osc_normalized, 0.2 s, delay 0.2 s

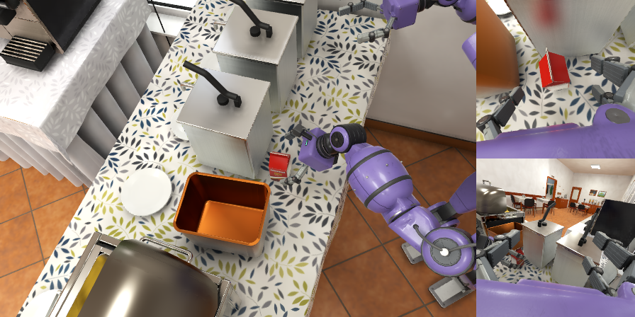R 267 -523 381, 98 -20 -7, -20 -98 -5, 128. L 530 -366 97, 48 -41 -78, -65 -76 -1, 128. Camera 758 159 1194, -8 -48 -87, -91 40 -14

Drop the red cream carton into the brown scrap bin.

[0.000, 0.000, 0.000, 0.000, 0.000, 0.000, -1.00, 0.023, -0.020, -0.026, 0.000, 0.000, 0.000, -1.00]
